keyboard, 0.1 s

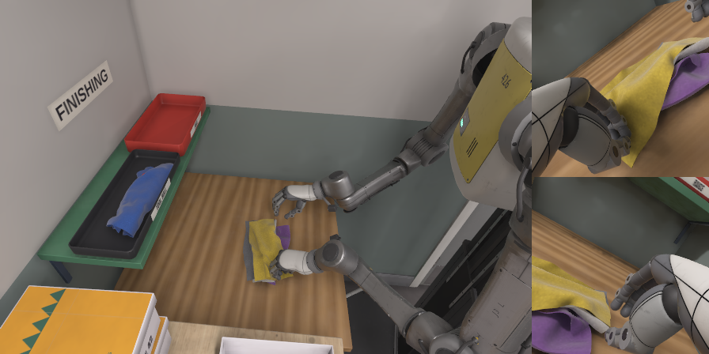R 94 822 730, -39 92 -6, -91 -37 18, 22, tips 15 32 134, 25 70 135, 7 70 135, -11 71 131. L 97 872 528, -13 99 10, 95 15 -26, 0, tips 19 -49 129, 24 -61 133, 6 -63 133, -11 -64 131. Base. Camera 885, 3 66 75, 100 -4 0

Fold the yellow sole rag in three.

L> a1 thumb 0 -2 0 index 0 1 0 middle 0 1 0 ring 0 1 0
